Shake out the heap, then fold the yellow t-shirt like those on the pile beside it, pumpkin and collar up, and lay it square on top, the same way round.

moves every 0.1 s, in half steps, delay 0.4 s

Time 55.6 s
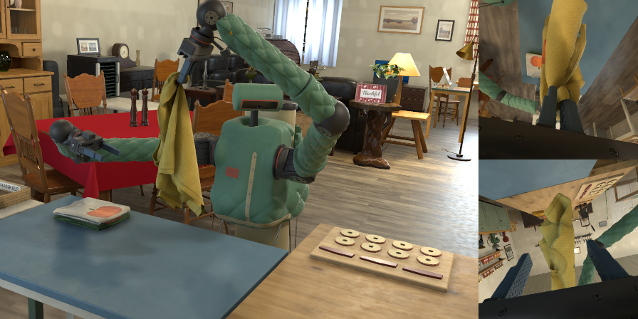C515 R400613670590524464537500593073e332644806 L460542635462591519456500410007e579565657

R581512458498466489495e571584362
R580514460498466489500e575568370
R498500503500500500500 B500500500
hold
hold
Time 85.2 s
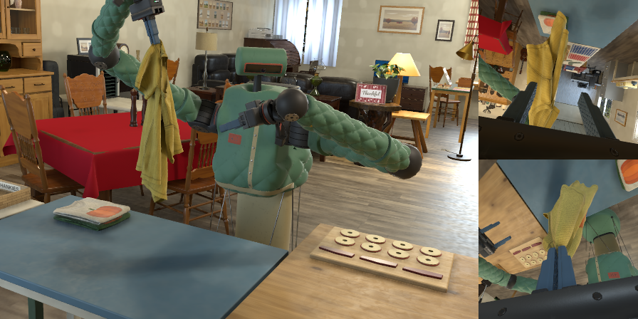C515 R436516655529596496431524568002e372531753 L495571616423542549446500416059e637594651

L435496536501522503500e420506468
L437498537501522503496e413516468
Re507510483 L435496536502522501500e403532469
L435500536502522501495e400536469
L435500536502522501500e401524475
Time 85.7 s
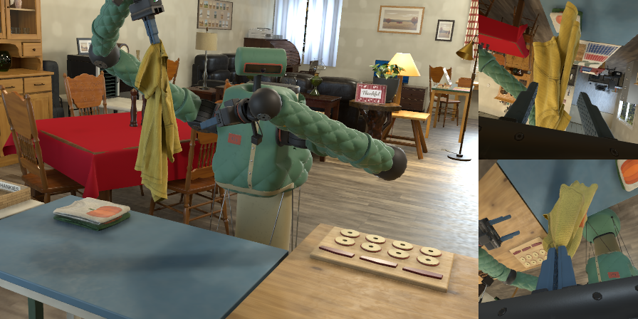C515 R436516655529596496431524568002e372531754 L480571624433541562432500426057e621594644

L438498535502522501500e401524479
L438494535502522501500
L442498533502520501500
L455498528501516503500
L471498519501510503497
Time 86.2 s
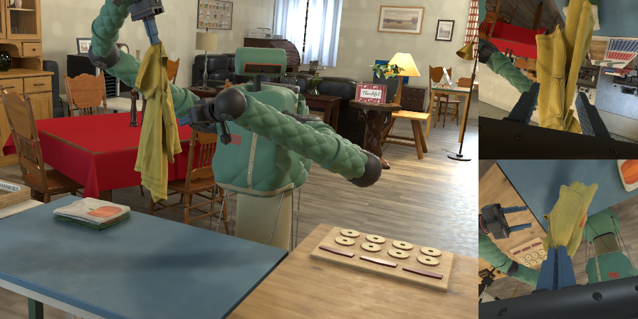C515 R436517655529596496431524568002e372531754 L463571632446539575419500441052e599600638

L487496508500504500497
L497496505500502500497
L501496503500500500500
L501498503
hold
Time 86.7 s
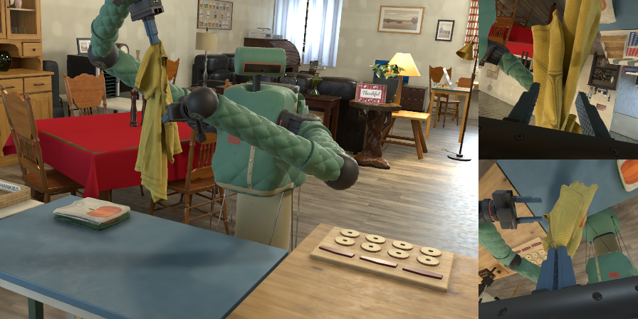C515 R436516655529596496431524568002e372531754 L453571637455538581413500452050e585602636

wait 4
L501498510
L499502519500500500495e490522501
L498508532
L493512543500500500493
L489510548
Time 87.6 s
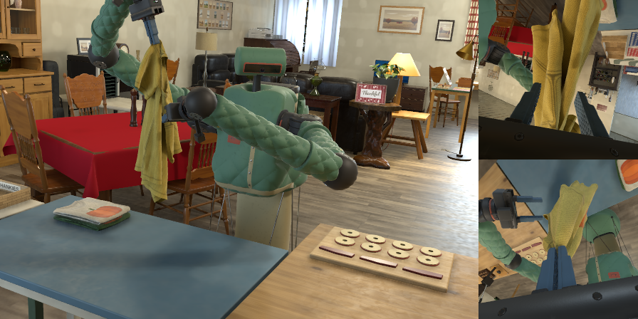C515 R436516655529596496431524568002e372531754 L453571637455538581412500452049e585602636

L484514549
L482514545
L479514542e486514500
L482510531e486510500
L487506520e484504499
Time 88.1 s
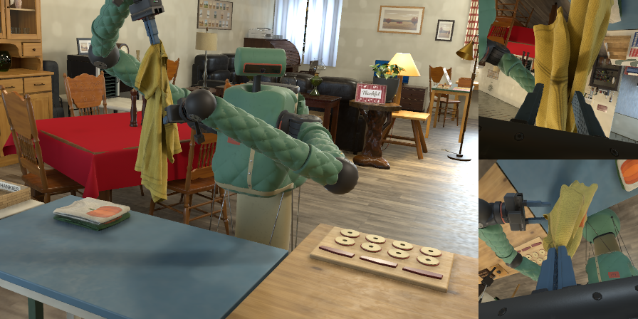C515 R436516655529596496431524568002e372531754 L452574646455538581413500451042e586606636

L494502513e484506499
hold
R502496504
hold
hold
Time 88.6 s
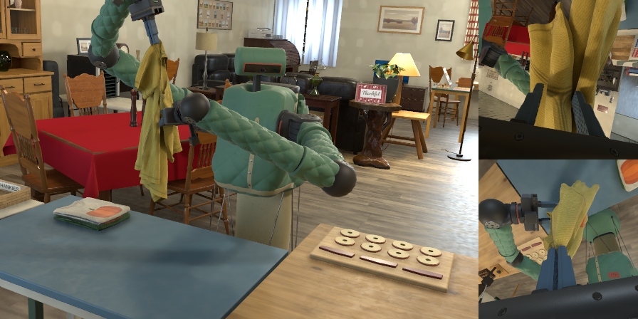C515 R436517655529596496431524568002e372531754 L447578654455538581413500452042e585607636

hold
hold
L501496503500500500460
L501496503500500500460
L501498503500500500460
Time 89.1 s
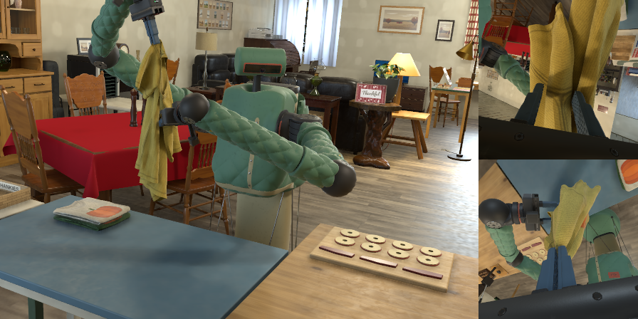C515 R436516655529596496431524568002e372531754 L447578654455538581413500451042e585607636

L501498503500500500461
hold
hold
hold
hold
